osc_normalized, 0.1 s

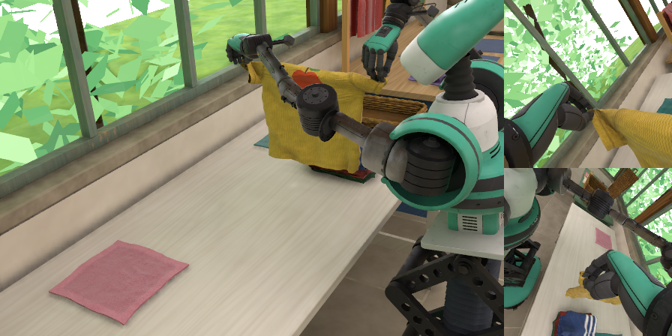R 299 -193 384, -1 0 -100, 28 96 0, 0, tips 15 46 121, 20 58 125, 4 55 125, -13 51 122, -27 54 109. L 737 -169 390, 44 -37 -82, -64 51 -58, 0, tips 16 -45 122, 19 -59 126, 3 -54 124, -13 -50 122, -27 -52 110. Base. Camera -233 1239 880, 51 -74 -45, -84 -54 -7

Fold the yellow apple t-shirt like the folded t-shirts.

[-0.001, 0.022, -0.056, 0.000, 0.000, 0.014, 1.00, 0.000, 0.000, 0.000, 0.000, 0.000, 0.000, 0.000, 0.000, 0.000, 0.000, 0.000, 0.000, 0.000, 0.000, 0.000, -0.004, 0.005, -0.056, 0.000, 0.000, 0.014, 1.00, 0.000, 0.000, 0.000, 0.000, 0.000, 0.000, 0.000, 0.000, 0.000, 0.000, 0.000, 0.000, 0.000, 0.000, 0.000, 0.000, 0.000, 0.000]
